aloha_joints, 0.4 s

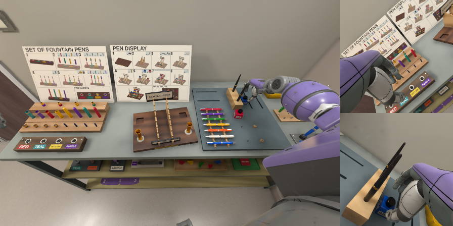R joints 26 61 -13 58 71 -31 -8, 467 -624 81, 17 -5 -98, 93 -31 17, 49, tips 15 15 124, 24 79 125, 7 79 125, -10 40 66. L joints 96 80 -84 98 98 -53 -15, 472 366 267, 0 0 -100, -86 50 0, 28, tips 15 -25 124, 24 -68 125, 6 -68 125, -10 -40 66. Torso joints 519. Base. Head -21 50. Camera 99 -27 591, 60 -23 -77, -36 -93 0
[1.667, 1.389, -1.470, 1.710, 1.703, -0.930, -0.259, 0.29, 0.015, -0.025, 0.124, 0.024, -0.068, 0.125, 0.006, -0.068, 0.125, -0.010, -0.040, 0.066, 0.448, 1.071, -0.219, 1.011, 1.242, -0.538, -0.144, 0.52, 0.015, 0.015, 0.124, 0.024, 0.079, 0.125, 0.007, 0.079, 0.125, -0.010, 0.040, 0.066, 0.519, 0.000, 0.000, 0.000, -0.367, 0.873]

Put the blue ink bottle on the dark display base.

[1.667, 1.389, -1.469, 1.710, 1.705, -0.931, -0.261, 0.29, 0.015, -0.025, 0.124, 0.024, -0.068, 0.125, 0.006, -0.068, 0.125, -0.010, -0.040, 0.067, 0.515, 0.985, -0.223, 0.863, 1.343, -0.514, -0.376, 0.51, 0.015, 0.016, 0.124, 0.024, 0.079, 0.125, 0.007, 0.079, 0.125, -0.010, 0.040, 0.065, 0.519, 0.000, 0.000, 0.000, -0.366, 0.871]
